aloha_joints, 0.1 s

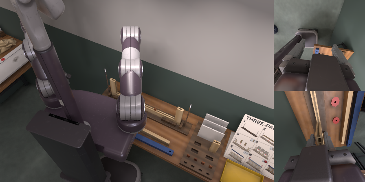R joints -20 65 -5 109 1 10 118, 422 -57 176, 0 0 -100, -99 17 0, 33. L joints 41 26 48 103 0 3 39, 271 374 203, -1 -1 -100, 99 -17 -1, 94. Torso joints 901. Base. Camera -400 -393 1276, 58 22 -78, 34 -94 -2
[0.723, 0.457, 0.841, 1.793, 0.007, 0.060, 0.674, 1.00, -0.347, 1.138, -0.089, 1.909, 0.018, 0.182, 2.068, 0.35, 0.901, 0.000, 0.000, 0.000]

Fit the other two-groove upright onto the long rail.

[0.724, 0.457, 0.841, 1.793, 0.007, 0.060, 0.673, 1.00, -0.347, 1.079, -0.092, 1.949, 0.017, 0.204, 2.069, 0.35, 0.901, 0.000, 0.000, 0.000]
